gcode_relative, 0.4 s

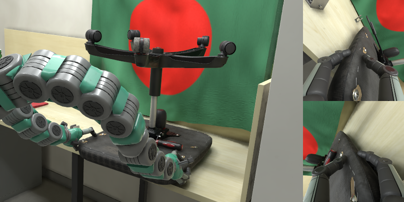R 712 -636 55, 94 -10 -34, -34 -54 -77, 34, tips 0 -23 145, 12 18 146, -12 40 146. L 758 -190 53, 92 -19 -34, 16 -62 77, 37, tips 0 29 145, 12 -14 147, -12 -36 147. Camera -406 -931 591, 90 36 -25, 39 -92 7

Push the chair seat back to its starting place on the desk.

T1 G91 G1 X2.0 Y0.2 Z-0.4 A0.0 B0.0 C0.0 S18.5
T1 M100 (thumb) 0.0 1.1 0.3
T1 M100 (index) 0.0 -2.2 -0.1
T1 M100 (middle) 0.0 -1.2 -0.3
T2 G91 G1 X2.5 Y-0.7 Z0.8 A0.0 B0.0 C0.0 S13.5
T2 M100 (thumb) 0.0 -31.5 -13.3
T2 M100 (index) 0.0 21.2 -11.2
T2 M100 (middle) 0.0 28.6 -7.7
